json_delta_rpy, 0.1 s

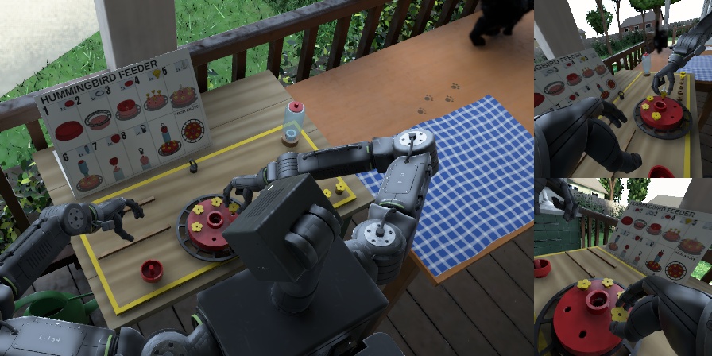R 458 -132 82, -17 43 -89, 93 36 -1, 20, tips 13 23 104, 20 55 105, 5 57 105, -8 36 47, -18 35 43. L 470 127 173, -32 -38 -87, -77 64 0, 50, tips 13 -8 104, 20 -71 105, 5 -70 105, -8 -34 55, -18 -33 50. Base. Camera -196 277 1281, 47 -36 -81, -51 -85 8

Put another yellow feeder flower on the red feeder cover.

{"right": {"grip": 0.07, "thumb": {"thumb_x": -0.5, "thumb_y": -2.0, "thumb_z": 0.5}, "index": {"index_x": 0.4, "index_y": 1.3, "index_z": 0.3}, "middle": {"middle_x": 0.2, "middle_y": 1.7, "middle_z": 0.8}}}
